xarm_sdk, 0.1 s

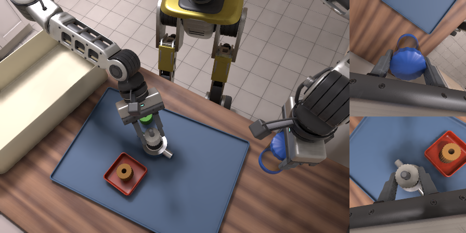R 509 -14 907, 45 37 -81, 64 -77 0, 42. L 522 291 1052, 0 0 -100, -98 -17 0, 59. Base. Camera 749 144 1590, -41 -15 -90, -26 96 -4
right.set_servo_cartesian([508.8, -14.1, 906.6, 180.0, -35.5, 39.9])
right.set_gripper_position(323)
left.set_servo_cartesian([522.3, 291.2, 1052.2, -179.8, -0.2, -80.0])
left.set_gripper_position(455)
base.move(0.0, 0.0, 0.0)

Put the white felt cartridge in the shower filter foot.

right.set_servo_cartesian([508.9, -14.0, 905.5, 180.3, -34.9, 39.7])
right.set_gripper_position(478)
left.set_servo_cartesian([522.4, 291.3, 1052.2, -179.9, -0.2, -79.9])
left.set_gripper_position(384)
base.move(-0.1, 0.0, 0.0)
